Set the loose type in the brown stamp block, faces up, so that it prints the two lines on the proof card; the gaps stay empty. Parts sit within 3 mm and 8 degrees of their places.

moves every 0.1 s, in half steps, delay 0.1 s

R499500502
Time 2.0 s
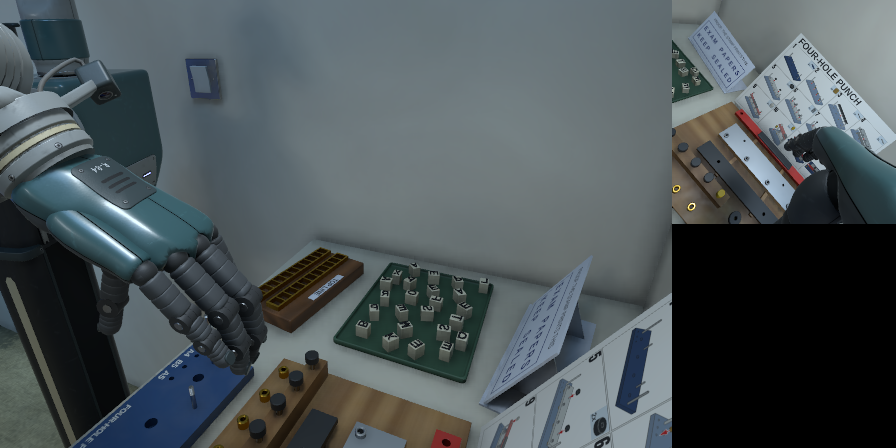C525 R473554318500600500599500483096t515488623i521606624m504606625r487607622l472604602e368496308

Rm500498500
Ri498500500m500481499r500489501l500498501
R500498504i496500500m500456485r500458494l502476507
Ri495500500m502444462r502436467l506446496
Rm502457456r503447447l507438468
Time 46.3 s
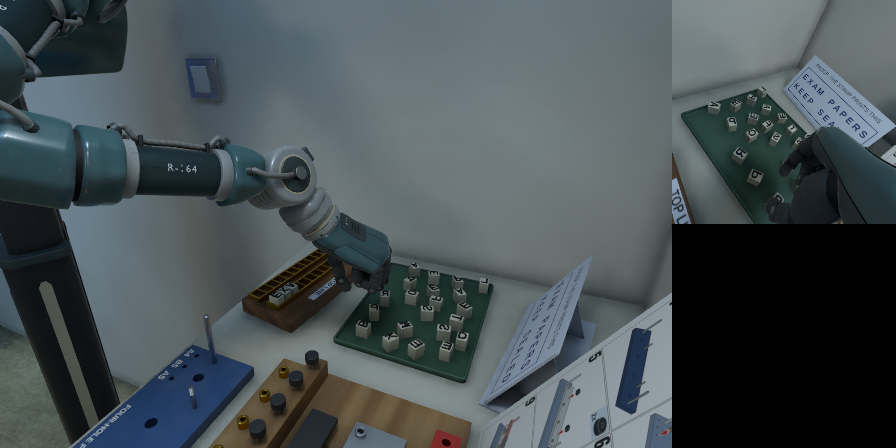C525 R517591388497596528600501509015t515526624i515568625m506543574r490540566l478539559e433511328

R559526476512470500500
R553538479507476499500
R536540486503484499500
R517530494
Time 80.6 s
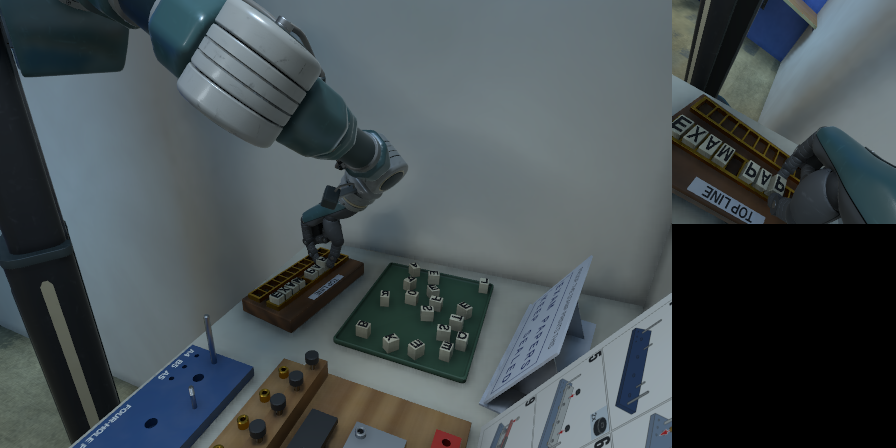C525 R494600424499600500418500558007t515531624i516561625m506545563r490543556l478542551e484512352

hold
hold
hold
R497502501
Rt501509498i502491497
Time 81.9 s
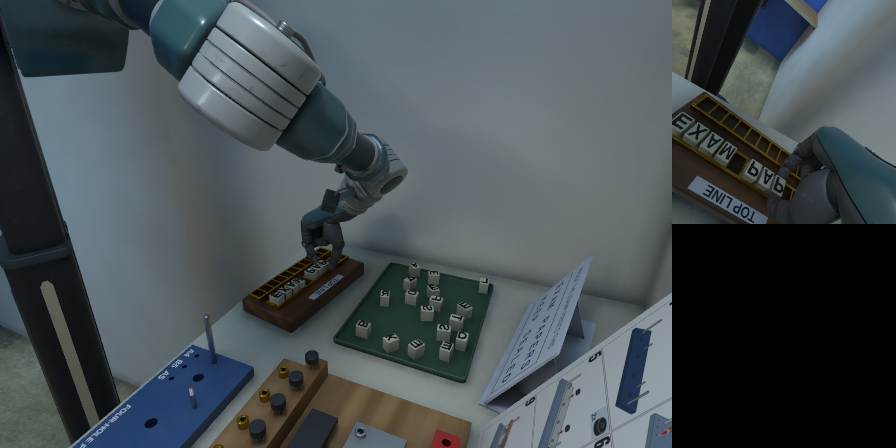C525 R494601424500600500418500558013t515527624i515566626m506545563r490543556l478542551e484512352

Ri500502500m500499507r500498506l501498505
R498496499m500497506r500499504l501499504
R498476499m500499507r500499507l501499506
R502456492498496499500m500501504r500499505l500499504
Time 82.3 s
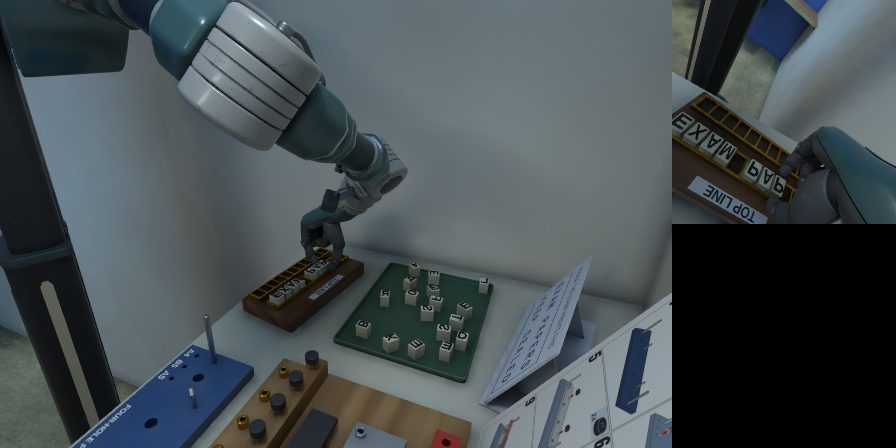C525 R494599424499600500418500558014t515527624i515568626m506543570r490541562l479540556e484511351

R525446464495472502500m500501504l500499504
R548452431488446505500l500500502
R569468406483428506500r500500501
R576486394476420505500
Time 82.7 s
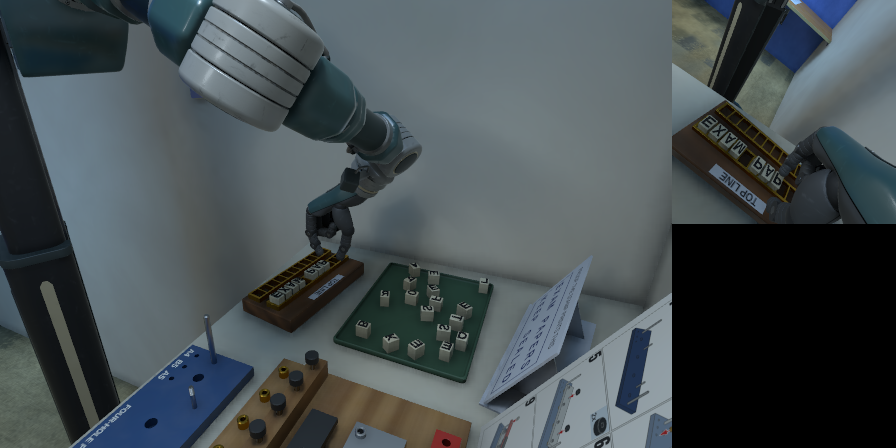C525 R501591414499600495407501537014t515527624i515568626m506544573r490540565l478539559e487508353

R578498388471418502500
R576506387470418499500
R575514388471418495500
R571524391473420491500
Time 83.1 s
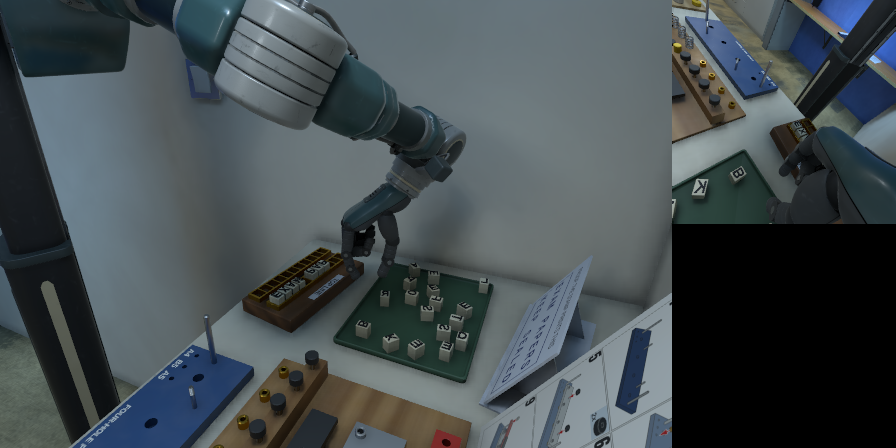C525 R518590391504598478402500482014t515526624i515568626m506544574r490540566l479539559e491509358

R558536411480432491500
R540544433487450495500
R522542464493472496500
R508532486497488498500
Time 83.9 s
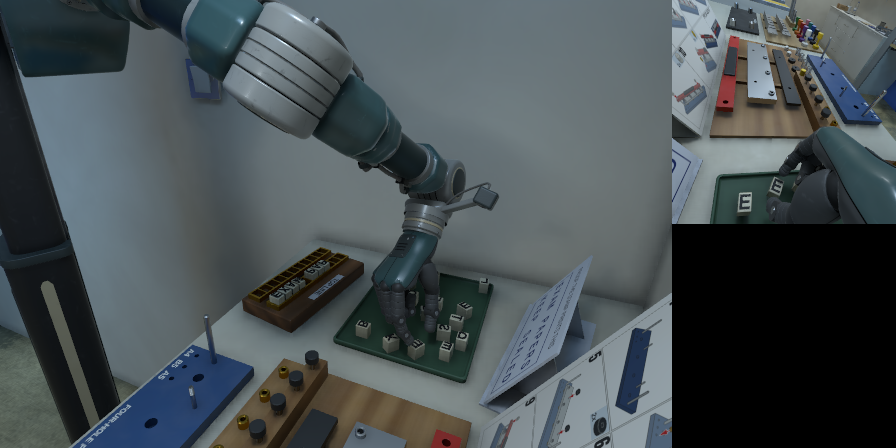C525 R530601374520594472419500442014t515526624i515568626m506544574r490540566l479539559e491512360

hold
R492506498
R489516496
R489522496
R495522497
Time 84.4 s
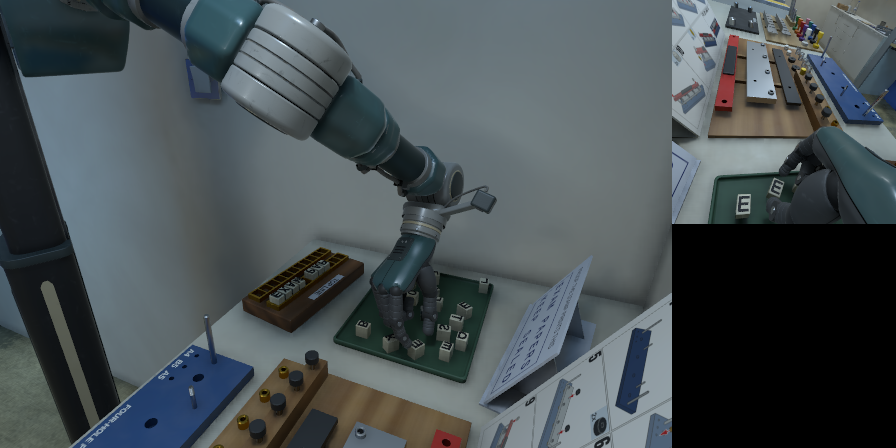C525 R529604373520594472419500442014t515526624i515568626m506544574r490540566l479539559e491513360

R497518501
R499512502t500502501i500496500
Rt500504501i500494500
R497502501t500504500i500495500
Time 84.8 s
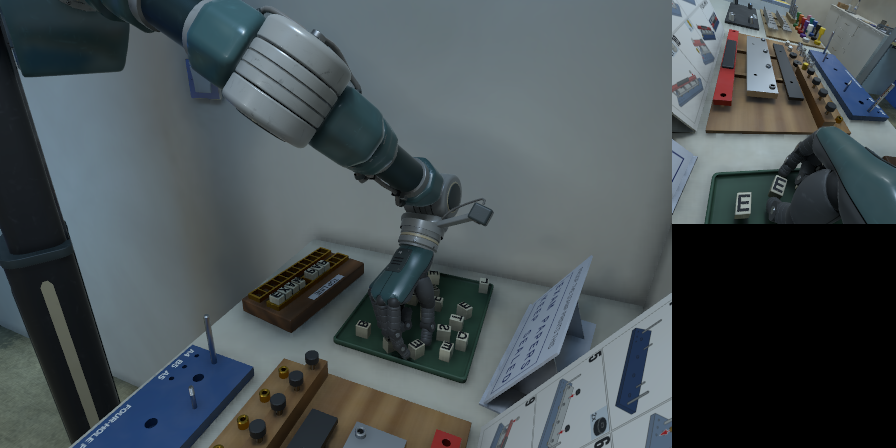C525 R529607373520594472419500442013t515527624i515566626m506544574r490540566l479539559e491514362

Rt500506500i500494500
Rt500506500i501494500
Rt500504499i500496499
Rt501508497i502492497m500500498r500500498l500500498
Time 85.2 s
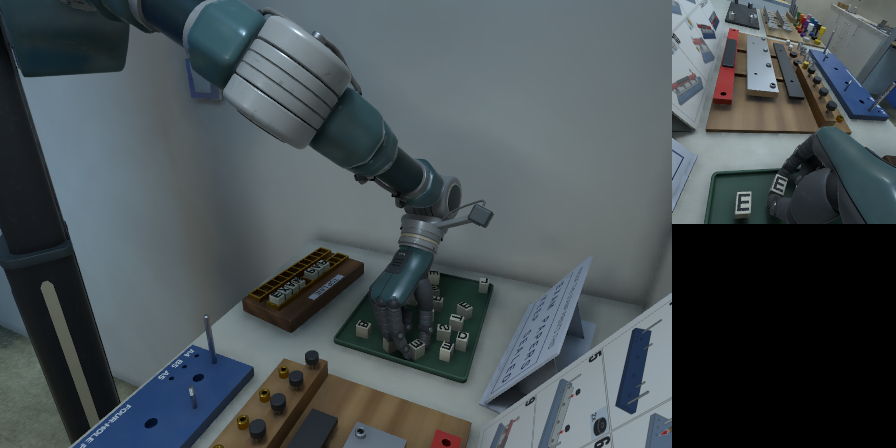C525 R529607373520594472419500442007t515531625i515562626m506544574r490540566l479539559e491514362

Rt501513495i502487495m500500497r500500497
R497494501l501500497
R497476501t501514496i502487496m500500497r500500497
R495454504500502500500m500500497r500500497l501501498
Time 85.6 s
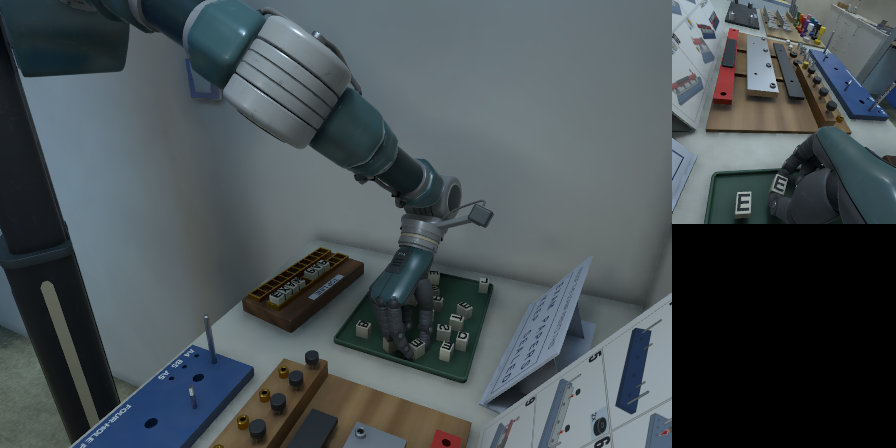C525 R529605373520594472419500442006t515531624i515561625m507544571r490540563l479539557e490513361

R484432523500516500500m500500497l501501498
R470420549500532500500m500500497r500500497l500500498
R455428580500552500500m500500497l500500498
R443448601502566501500
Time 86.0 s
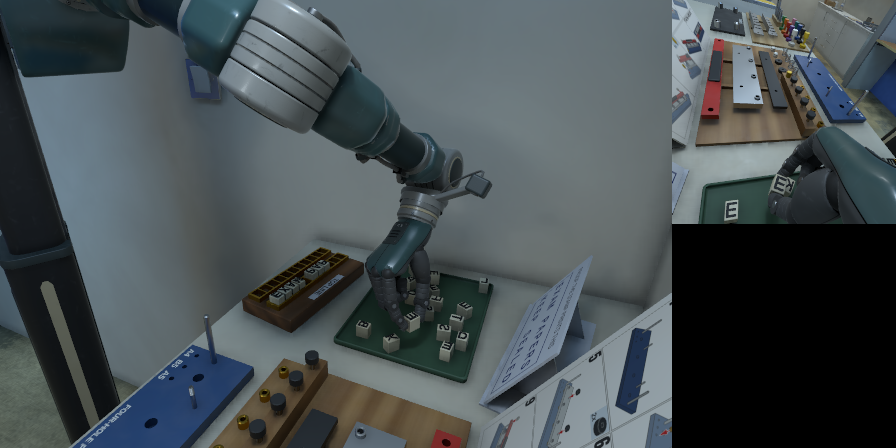C525 R525593380516594470411500454006t515532624i516561626m507544567r490540560l479540554e491509359

R434470617501574503500m500500497r500501497l500501498
R432482620501576503500
R432492620501576503500
R431498617501576503500t502513496m500501498r499501499l500501499
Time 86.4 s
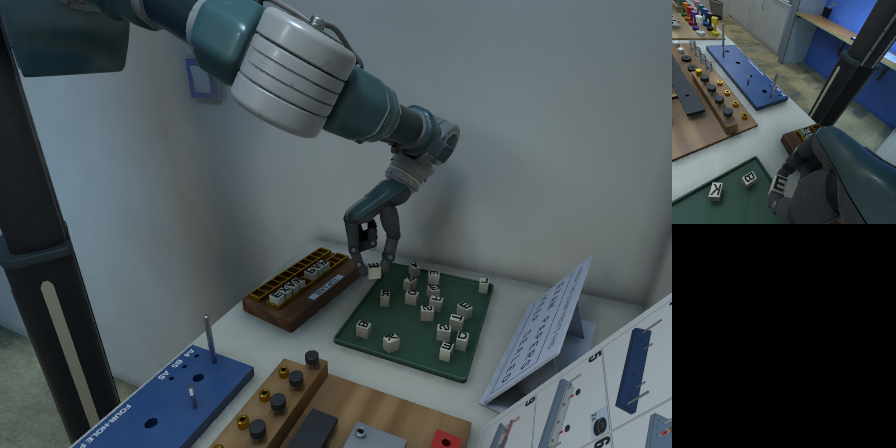C525 R512587402500594466400501502006t515532624i516561626m507544564r490541557l479541552e492514364

R434508612501576503500
R440518602502572501500
R455530576502554501500r500502499l500500499
R472536546502532501500
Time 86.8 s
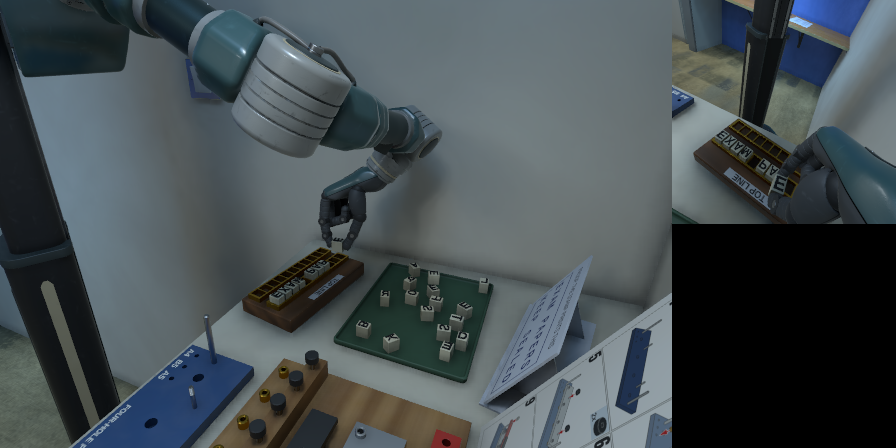C525 R499590424483594470414501551006t515532624i516561626m507545563r490542556l478542551e490520365

R487534523
R494524506
R497512501
hold
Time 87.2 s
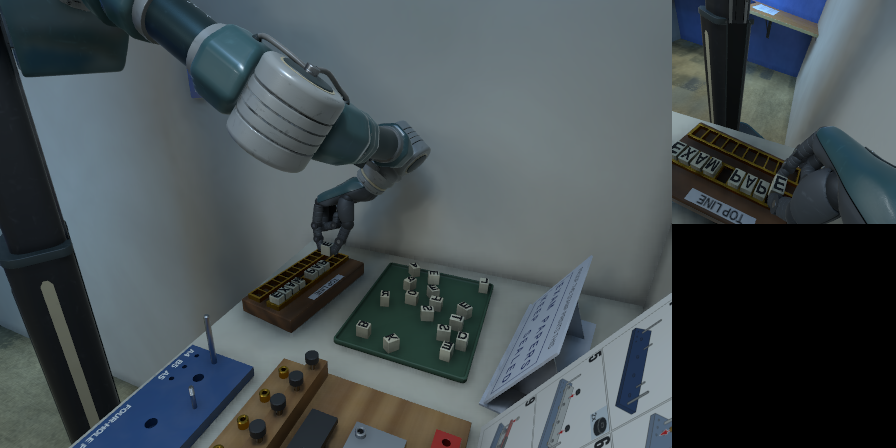C525 R497595427480594471417500556006t515532624i516561626m507545563r490543556l478542551e489522367

hold
hold
R499510502500504500500
R502520501500506500500
R500522500
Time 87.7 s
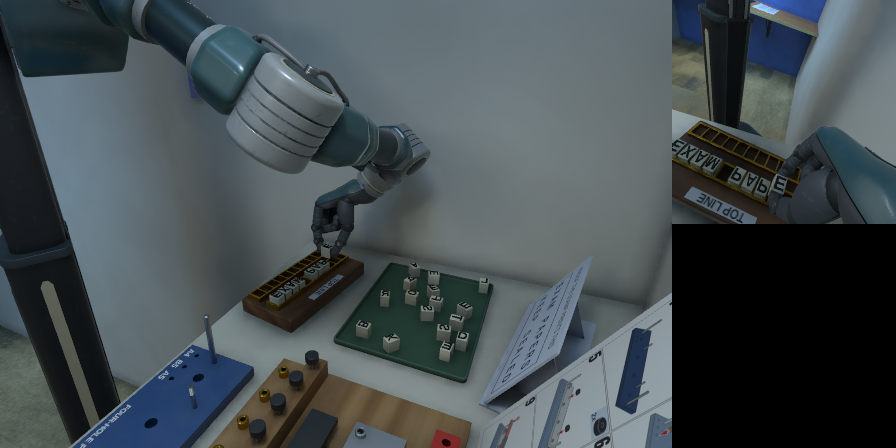C525 R497597427480594472418500558006t515532624i516561626m507545563r490543556l478542551e489523367

R499516502
R496512502
R496510502
R496508500
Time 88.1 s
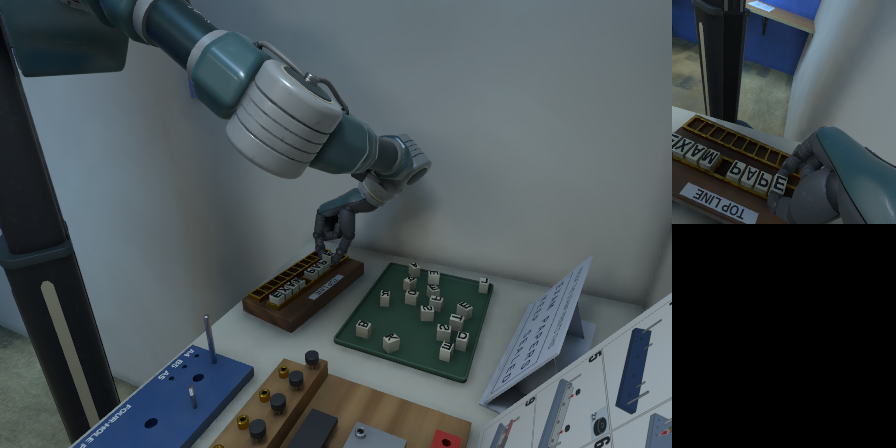C525 R498600427480594472419500559006t515532624i516561626m507545563r490543556l478542551e488524368

R496506500
hold
hold
Rt501510498i501490497
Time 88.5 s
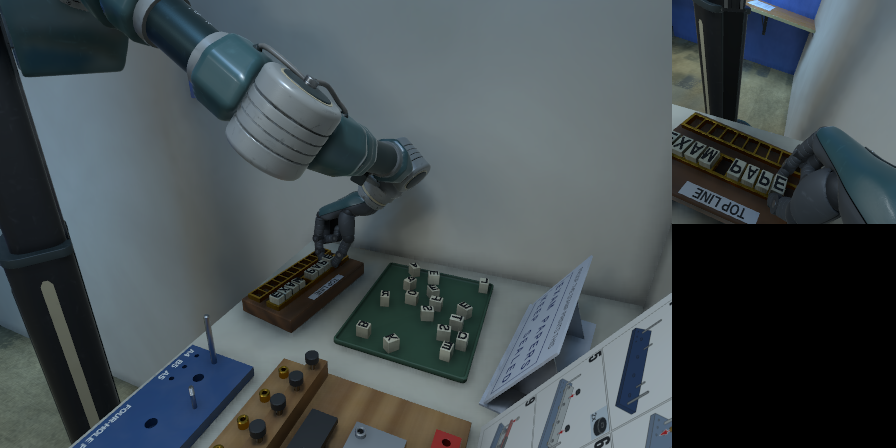C525 R497601427480594472419500559006t516532624i516561626m507545563r490543556l478542551e488525368

Rt500503499i500497499
Rt500499500i500501500
Rt500499500
Rt500498500i500502500
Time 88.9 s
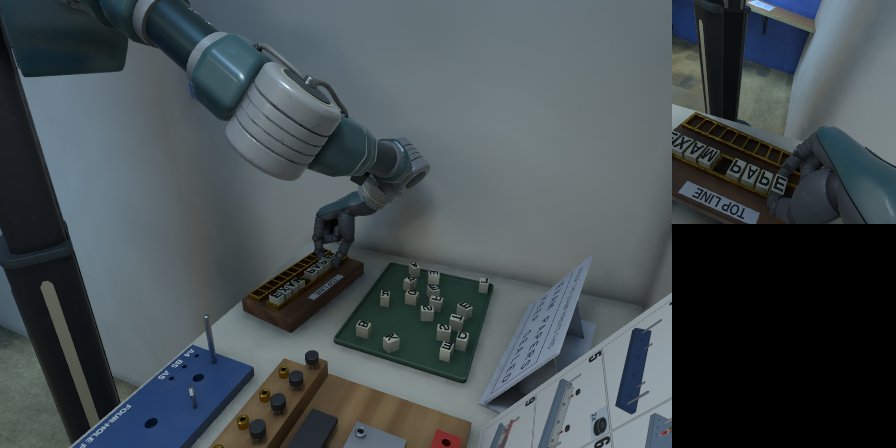C525 R497601427480594472419500558009t515530624i516563626m507545563r490543556l478542551e488525368

Rt500498500i500502500
Rt500496500i500505500m500500502r500499501l500499501
Rt500496500i500505500r500500503
Rt500498500m500498507r500499504l501498505
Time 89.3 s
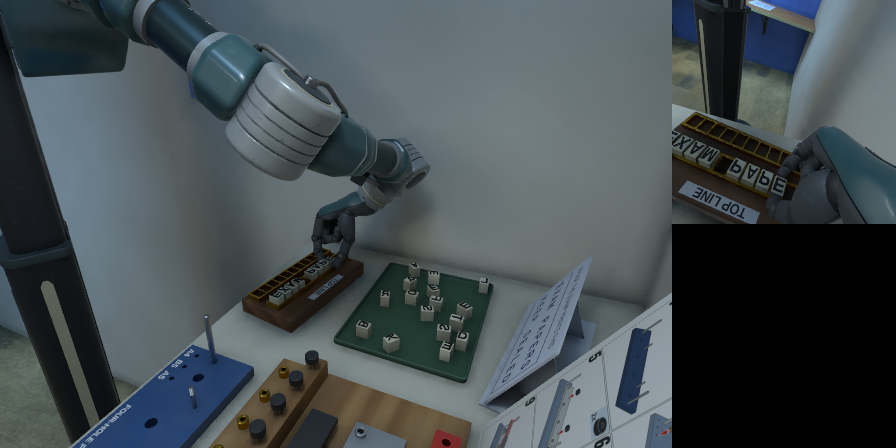C525 R497601427480594472419500558016t515526624i516568626m507545564r490543558l478541552e488525368

Ri499501500m500498508r500498507l501499504
R498496499m500499508r500498506
R498480499m500500502r500500503l500500505
R497462494501496498500m499500502r500500502
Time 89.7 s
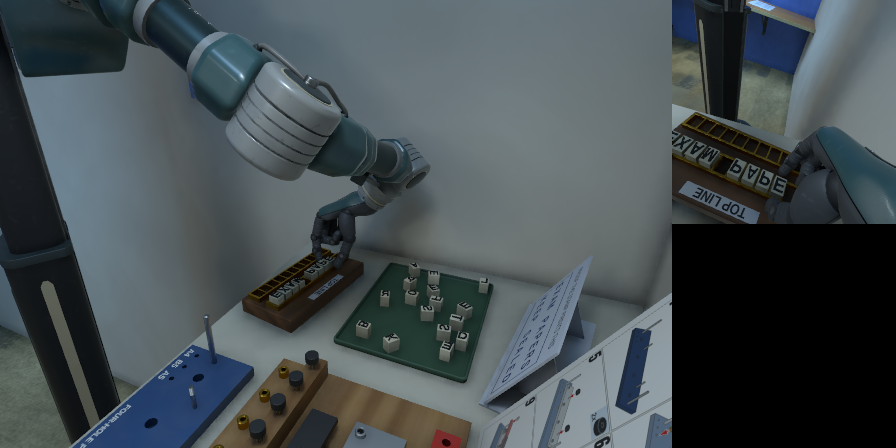C525 R497600427480594472419500558015t515526624i515569626m507543572r490541564l478540556e488524368

R491452474501474498500m499500502r500500502l501499503
R486454451502446497500
R489466439504422498500r500499501
R498478435506410497500m500501501r500499501
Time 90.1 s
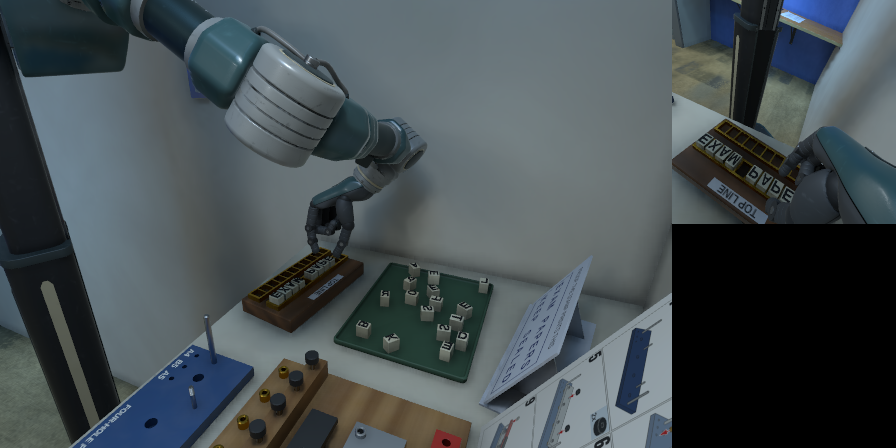C525 R497591419491595470405500530015t515526624i515569626m506543574r490541565l479539559e490519364

R508488438507404499500
R517494445507402499500
R527498456507400499500
R537502463508400502500
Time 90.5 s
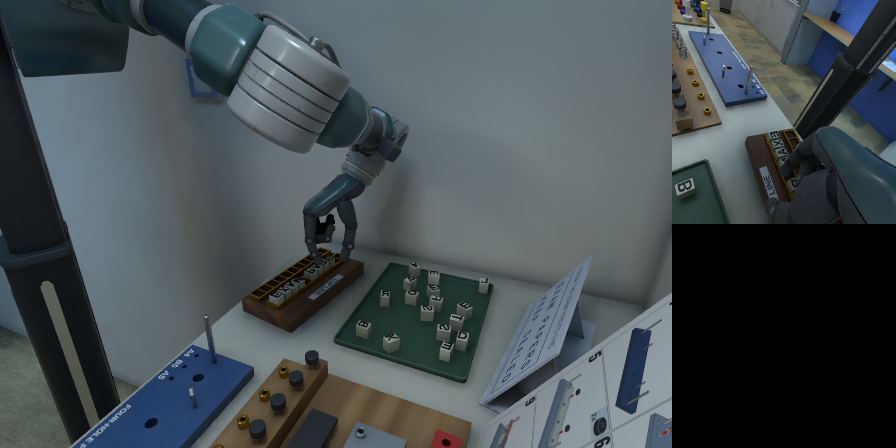C525 R501590408510597476407500464015t515526624i515569626m506544574r490540566l479539559e491515363

R546506471507402504500
R552510481504404505500
R559516494504404505500
R563522503502408504500
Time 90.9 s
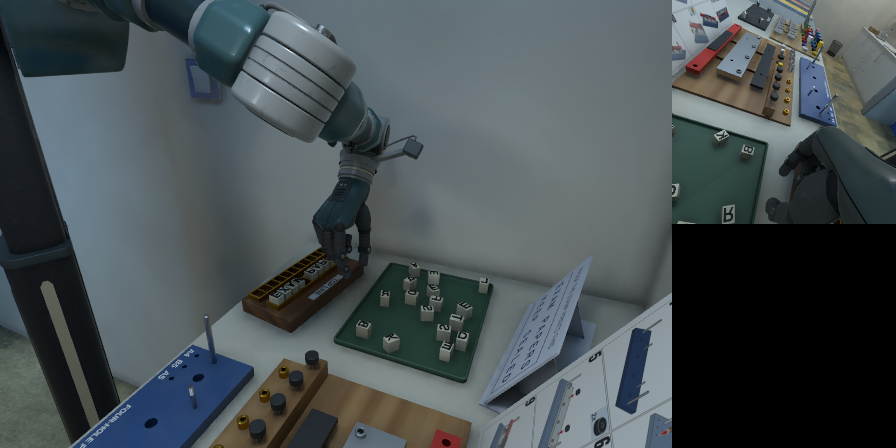C525 R512592404517598490449500414015t515526624i515569626m506544574r490540566l479539559e493513364

R554530510501428503500
R541536512500452500500
R522536510500476500500
R507528504
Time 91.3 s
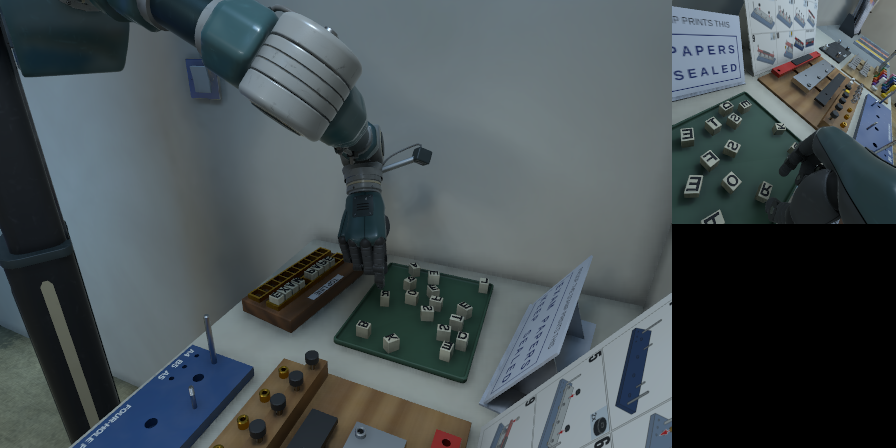C525 R521599406517598497485499401015t515526624i515569626m506544574r490540566l479539559e494514366

R499514502501498498500
R497504501
hold
hold
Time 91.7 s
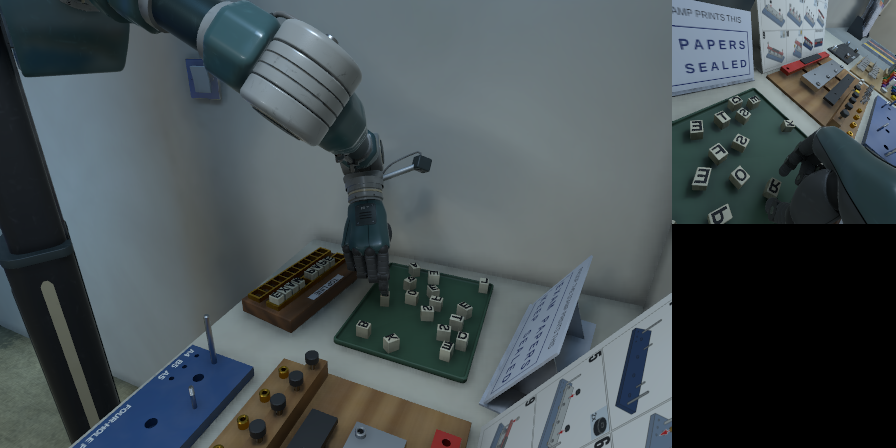C525 R521601407518598497486500401015t515526624i515569626m506544574r490540566l479539559e494515367

hold
R496508495
R495516493
R495522493
R497520498
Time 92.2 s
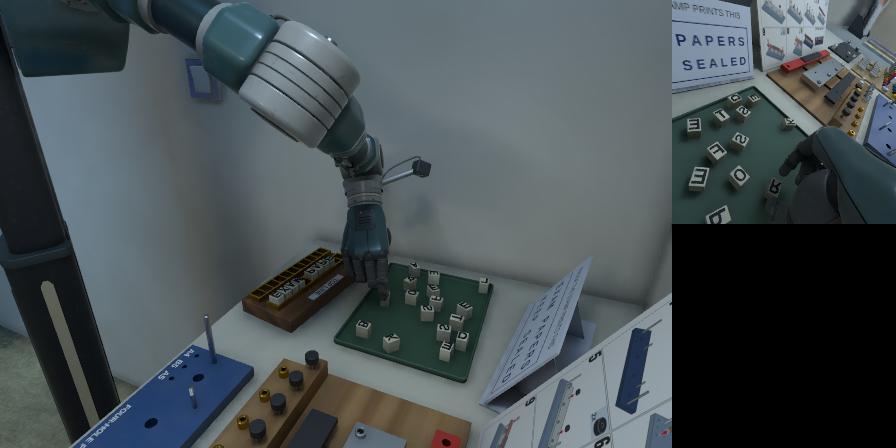C525 R521604405518598497485500401015t515526624i515569626m506544574r490540566l479539559e493516367

R497516501
R499512502t500503500i500496500
Rt500505500i501494500
Ri501494500
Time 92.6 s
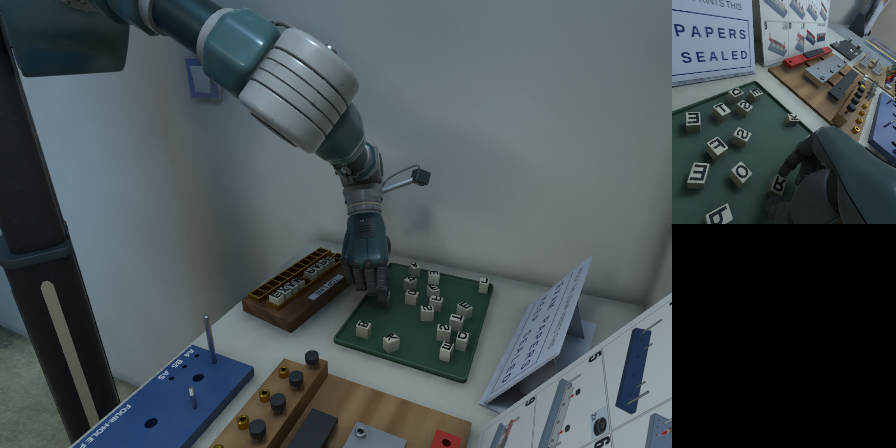C525 R521606405518598497485500401010t515529624i516565626m506544574r490540566l479539559e493517368

Rt500504500i501493500
Rt500504500i500494500
Rt500503499i500496499
Rt501508498i501492497m500500498r500501498l500501499
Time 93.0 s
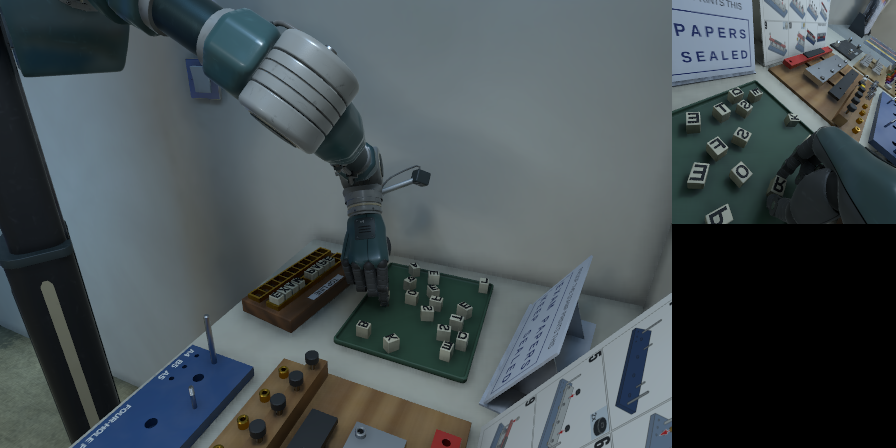C525 R521606405518598497485500401008t515530625i516562626m506544575r490540566l479539559e493517368

Rt501513496i502488495m500500497r500500497l500500497
R497496501t501513496l501500497
R497478501t501514496i502487496m500500497r500500497l501500497
R493456501500504500500m500500497r500500497l501501497
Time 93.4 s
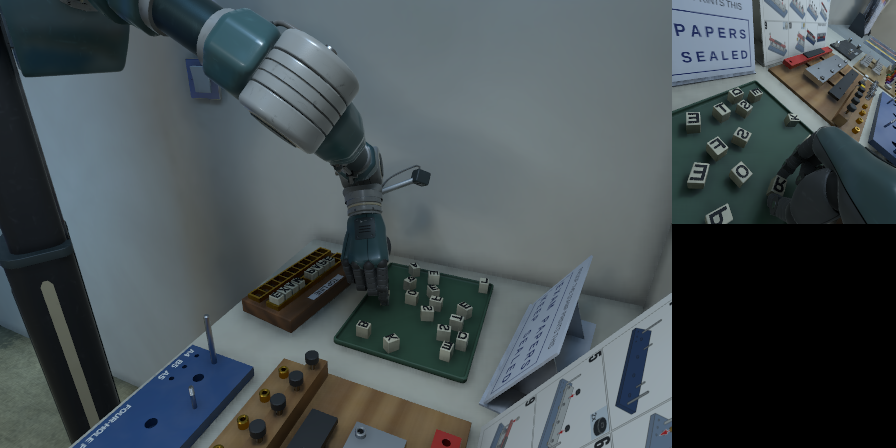C525 R521604405518598497485500401006t515531624i516561625m506544571r490540562l479539556e493517367

R474432497500522500500m500500497
R452422496501546503500m500500497r500500497l500500498
R435432502501574503500m500500497l500500498
R428454510501594503500
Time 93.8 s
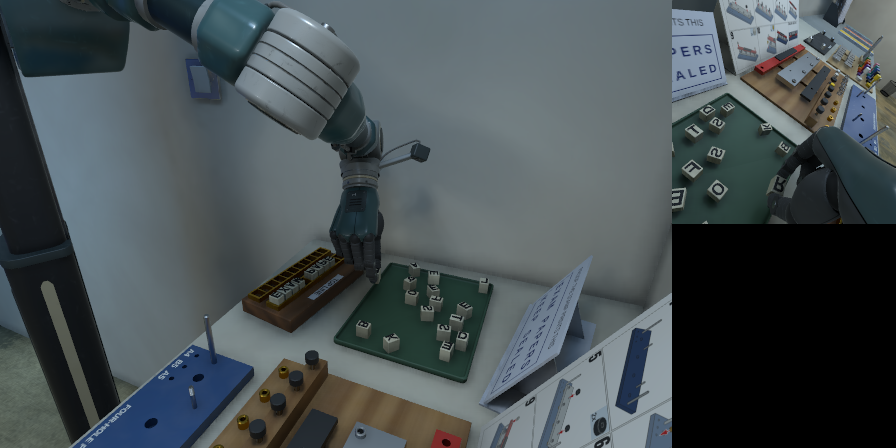C525 R514591405516598493458501409006t515531624i516561626m506544568r491540559l479540553e493512363

R431472521499602502500m500500497r500501498l500501498
R441480531499604502500
R453486542501606503500
R461492552501606503500m500501497r499501498l500501499
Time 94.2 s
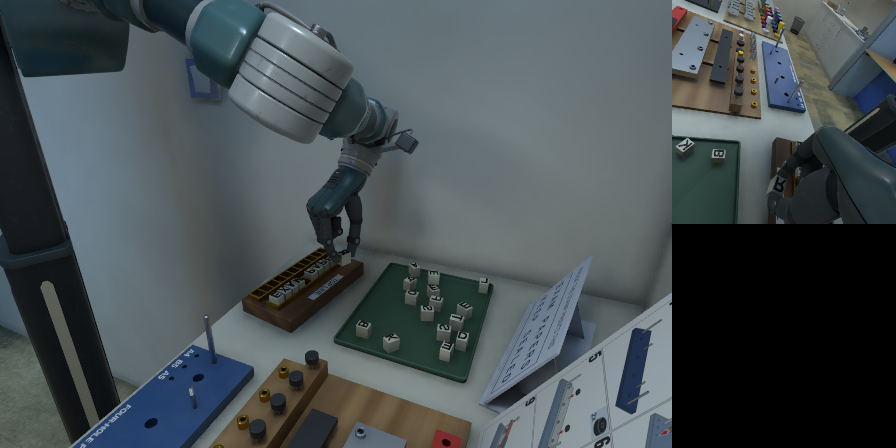C525 R502587410508598484409500458006t515531624i516561626m506544565r491541558l479541552e491514362

R474498561501606503500
R485504567501604503500
R498510572502600501500r500502499
R506518570502592501500
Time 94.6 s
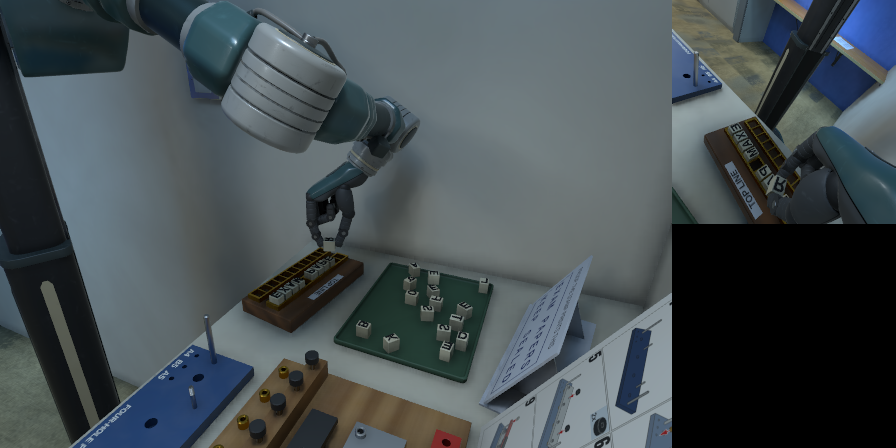C525 R498587422496598482404500526007t515531624i516561626m506545563r490542556l478541551e489516361

R510528556502568501500
R510534540502540501500
R506532522503518499500
R501524510
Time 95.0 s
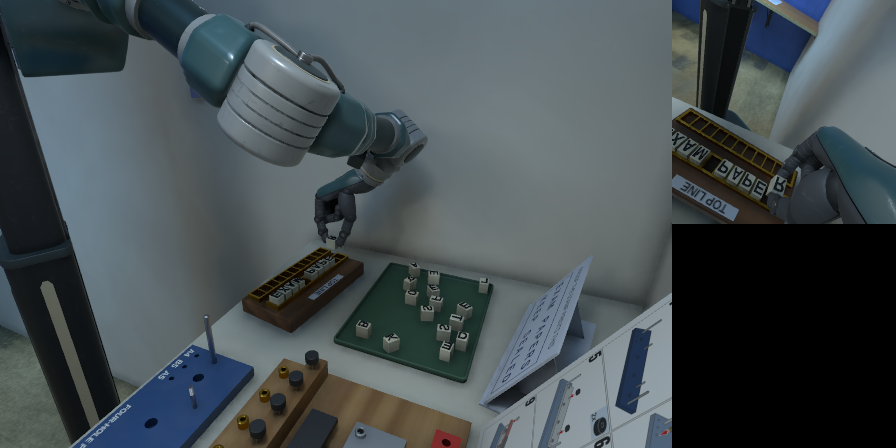C525 R500594431490598485418500557007t515531624i516561626m506545563r490543556l478541551e488520363

hold
hold
hold
R497508498498502499500
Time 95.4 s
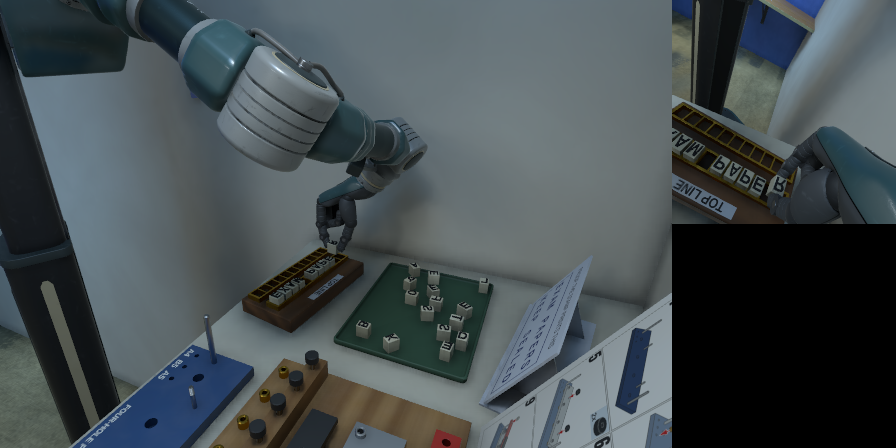C525 R500595431490598486418500557007t515531624i516561626m506545563r490543556l478541551e488521363

R498518496498504499500
R498520496
R498514499500502500500
R497510501
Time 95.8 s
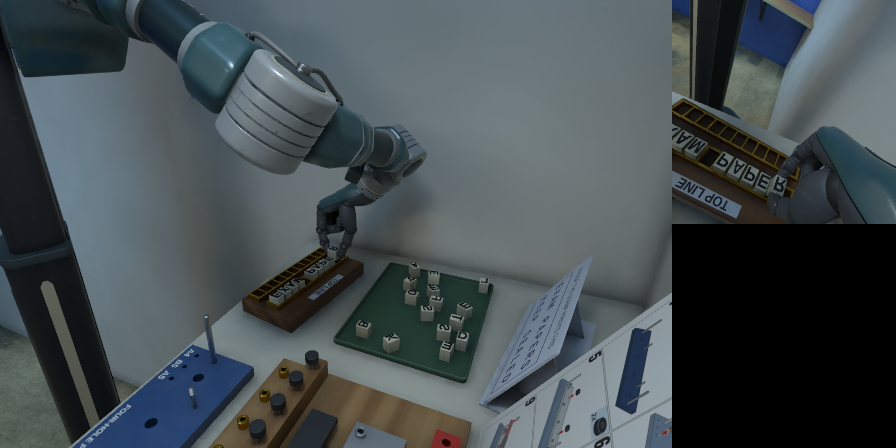C525 R500598431490598485419500558007t515531624i516561626m506545563r490543556l478541551e487522363

R496510502
R496508502
R497506501
hold
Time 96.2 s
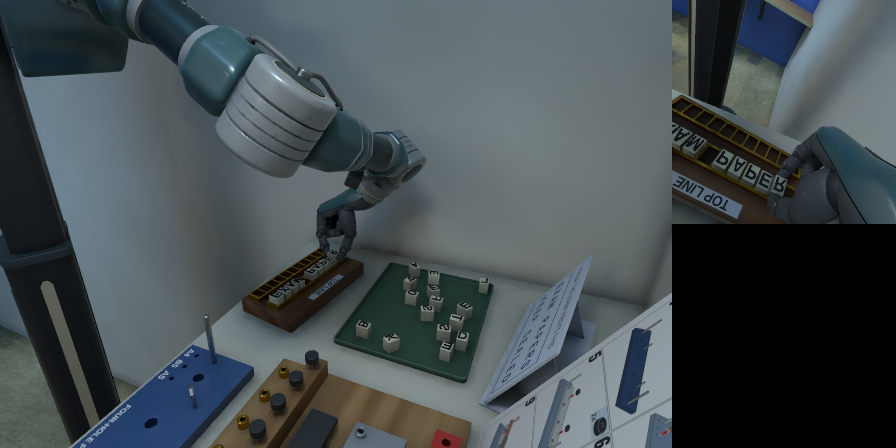C525 R500600431490598485419500559007t515531624i516561626m506545563r490543556l478541551e487523364

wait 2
R497502501
Rt502510497i501490497
R497502501t500504499i500497499
Rt500499500i500501500
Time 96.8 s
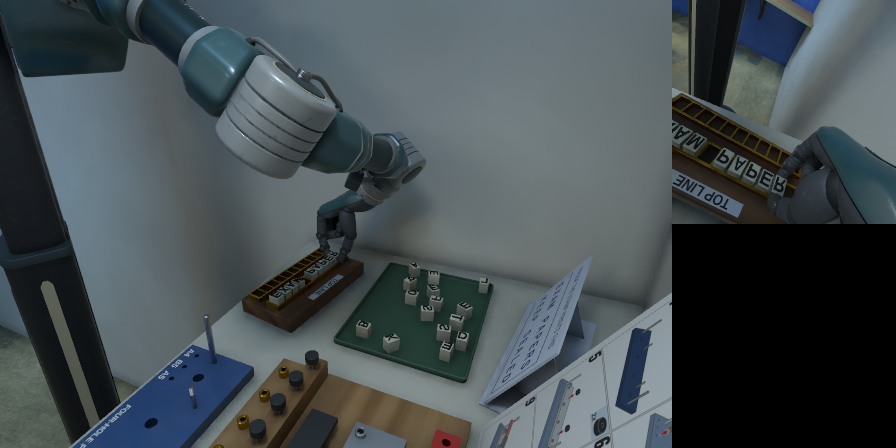C525 R500601431490598485419500559007t515531624i516561626m506545563r490543556l478541551e487523364

Rt500499500
Rt500498500i500502500
Rt500498500i500502500
Rt500495500i500506500m500500502r500499501l500499501
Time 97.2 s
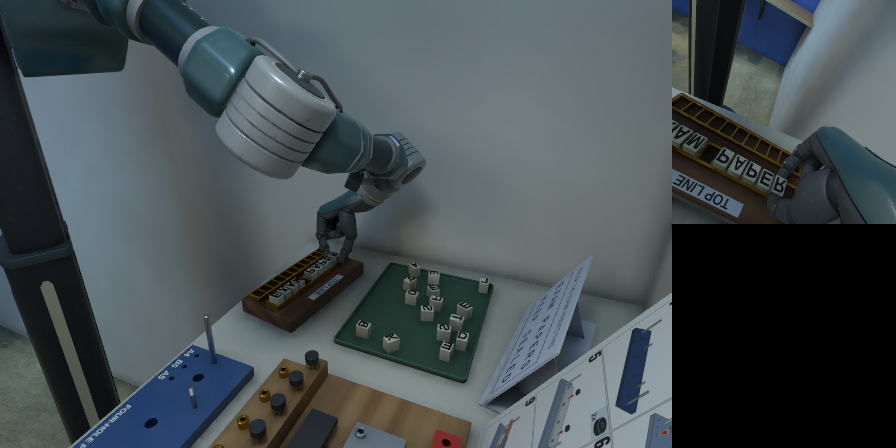C525 R500601431490598485419500559011t515528624i516563626m506545563r490543556l478541551e487523364

Rt500497500i499506500r500499502l501498503
Ri499504500m500499507r500498506l500498505
Ri499501500m500500506r500499504
R497496501m500499504r500497504
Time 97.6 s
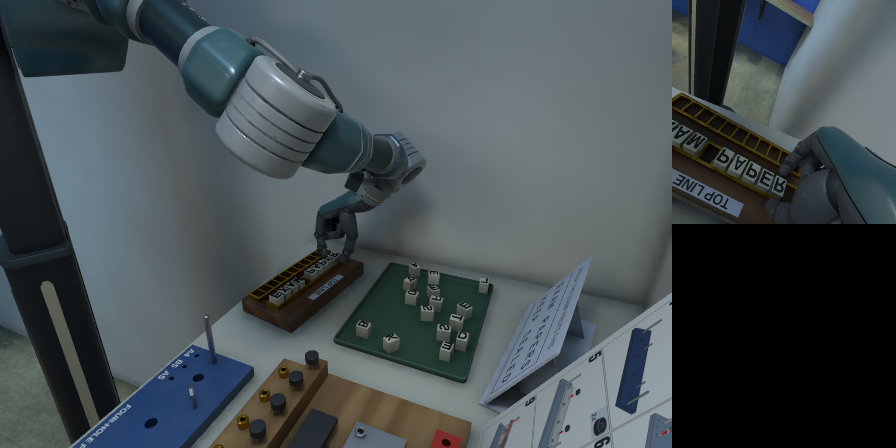C525 R500601431490598485419500559016t515525624i515569626m506544568r490541561l478539555e487523364

R498480499i500499500m500500502r500499505l500501503
R503460495501498498500m500500502
R524448474502490497500m500500502l501500502
R549448450505478496500m500500502l501500501
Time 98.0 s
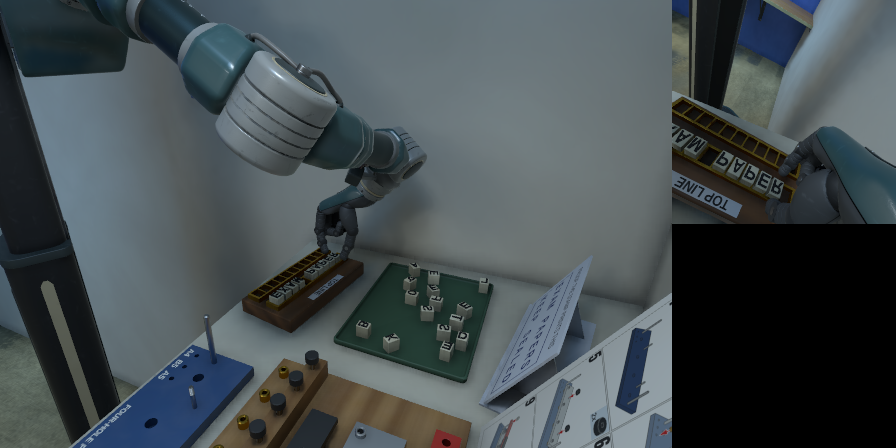C525 R500596430491599486418501558016t515525624i515569626m506544570r490540565l478540558e488519362

R574462427507470495500m500500502r500500501
R585480415510466494500m500500502l500500501
R591496409513464494500m500500502
R592504407513462494500l500499501
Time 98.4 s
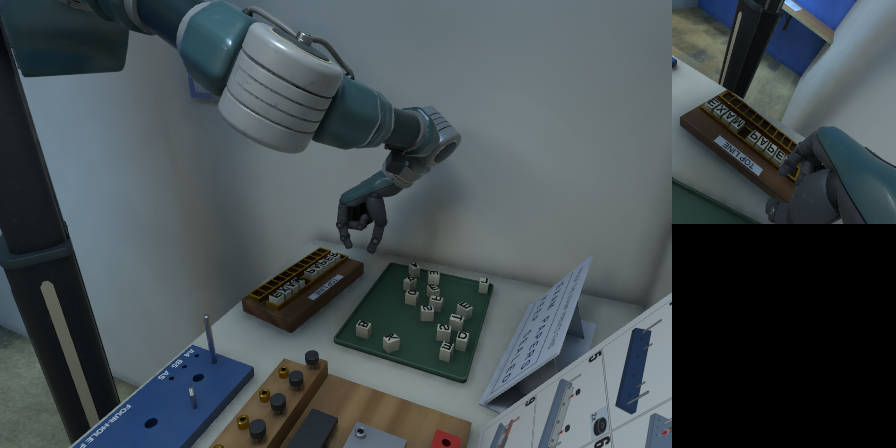C525 R516590415496599491408500540016t515525624i515568626m506544573r490540566l479540559e490514360

R590516411510462494500m500500501
R584526417510464494500
R563538437506472497500
R541544456502482497500
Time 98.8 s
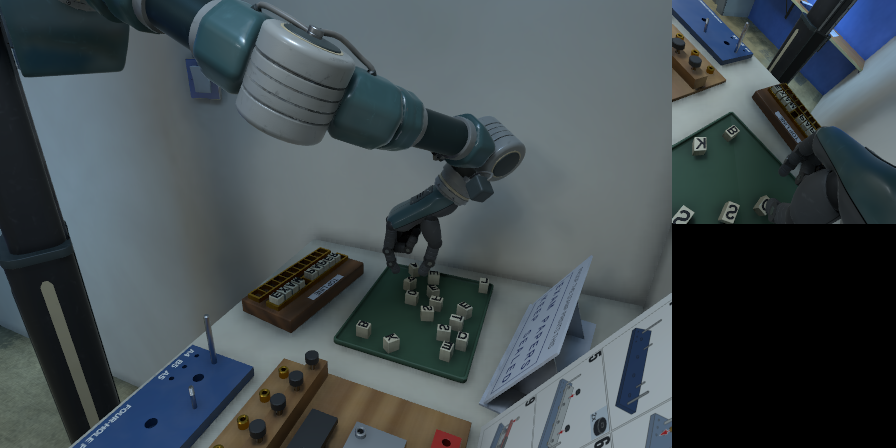C525 R536595397499600500401499515016t515525624i515568626m507544574r490540566l479539560e494515367

R518540480499490497500
R506530494
R497516501
hold
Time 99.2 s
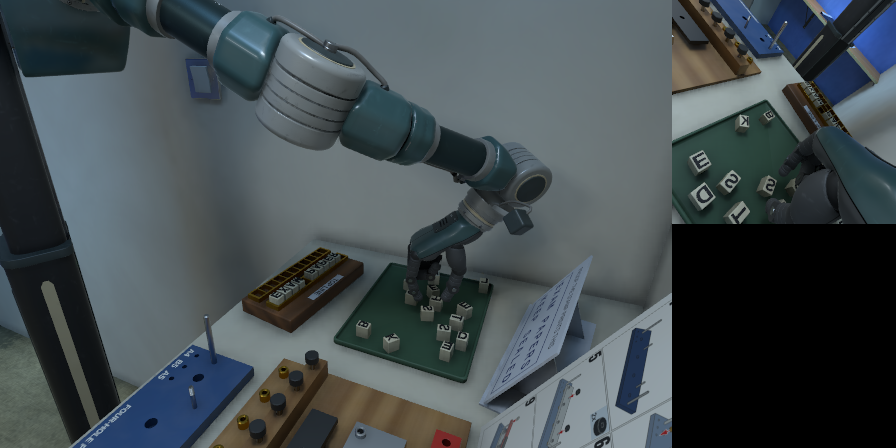C525 R538601394500600500401500510016t515525624i515568626m507544574r490540566l479539560e495518373

hold
hold
R492506502
R487514502500498500500
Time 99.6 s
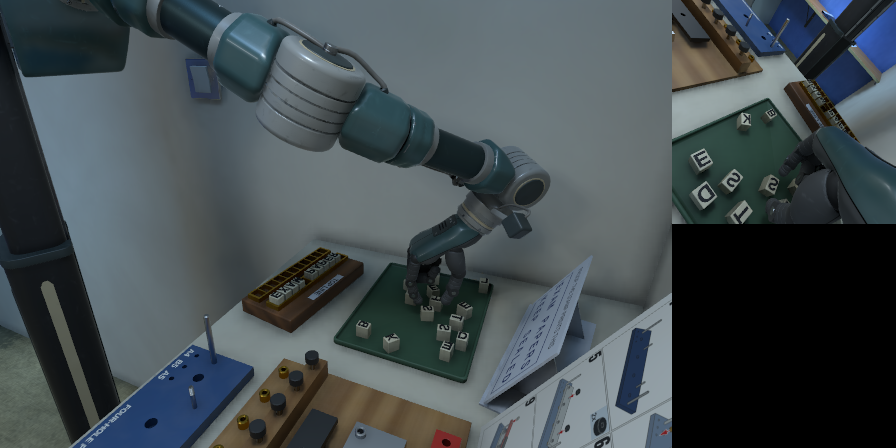C525 R538602394500600500401500510016t515525624i515568626m507544574r490540566l479539560e495518373

R487520502
R493520501
R497516501
R497510501t500503500i500496500
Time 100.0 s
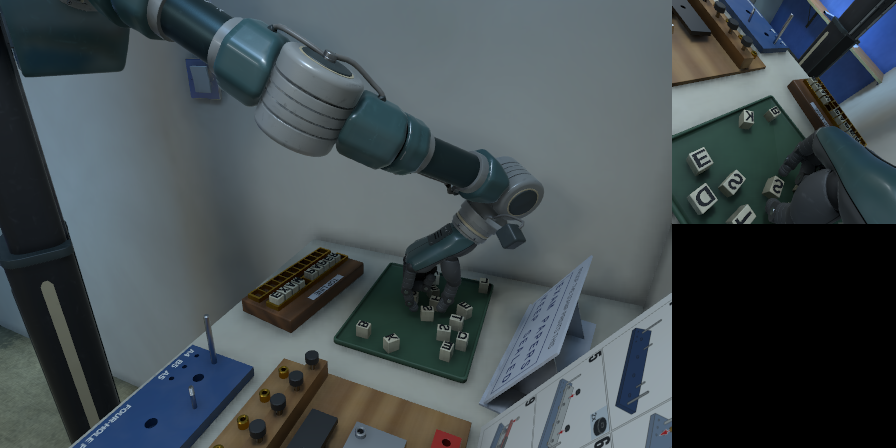C525 R537606394500600500400500510016t515525624i515568626m507544574r490540566l479539560e495520374

R497504501t500505500i500494500
Rt500505500i500493500
Rt500505500i501493500
Rt500504500i501493500
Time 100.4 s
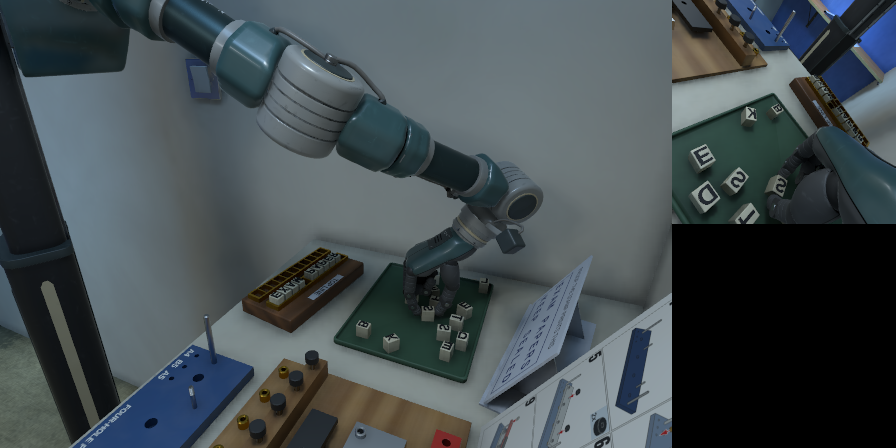C525 R537607394500600500400500509008t515530625i515562626m507544574r490540566l479539560e495521375

Rt500503499i501495498
Rt501508497i501491496m500500498r500501498l500501498
Rt501514496i502487495m500500497r500500497l501500497
R496494502i502488496
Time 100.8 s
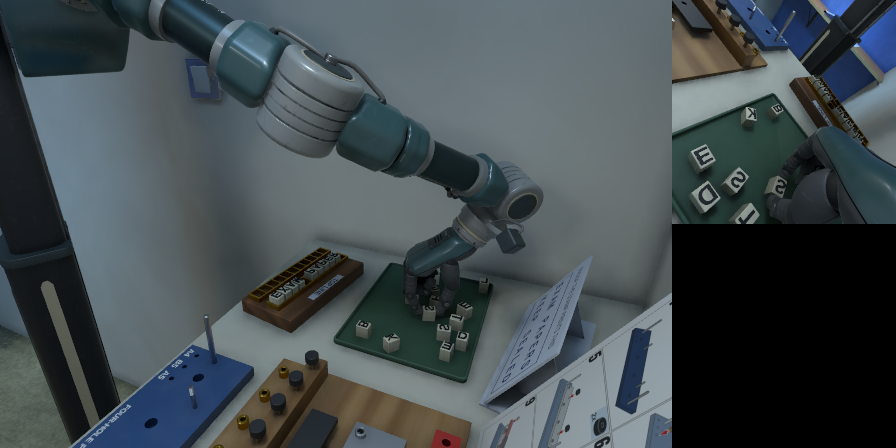C525 R537607394500600500400500509007t515530624i516560625m507544572r490541565l479539558e495521375

R495476502m500500497r500500497l501501497
R493452505500502500500m500500497r500500497l501500498
R476426521500508500500m500500497l500500498
R455412546500518500500t502513496m500500497r500500497l500500498
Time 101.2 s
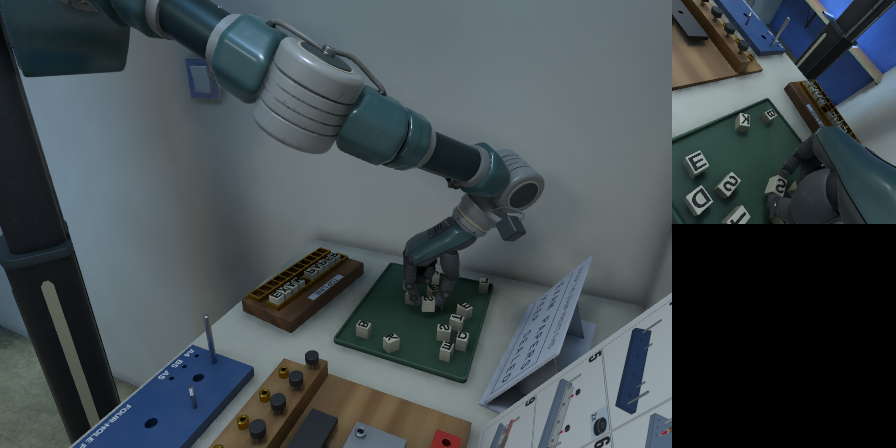C525 R536599396500600500401500511007t515531624i516560625m507544569r490540561l479539555e494517369

R431424573502528501500
R413448596502534501500m500500497r500500497l500501498
R404474609501538503500
R405486611501540503500m500500497r500501498l500501498
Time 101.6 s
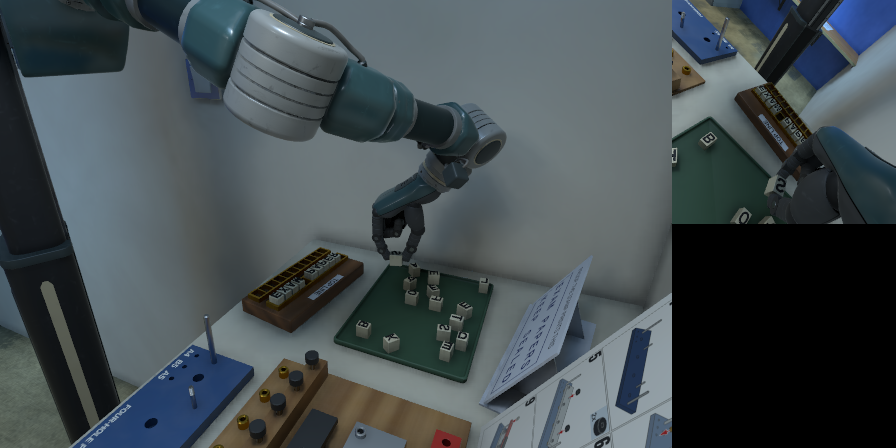C525 R518587416501600499406501535007t515531624i516560625m507544565r491540558l479540553e489512358

R407502608502540504500
R413512600503536502500
R433528574502528501500m500501498r499501499l500501499
R457538547502518501500
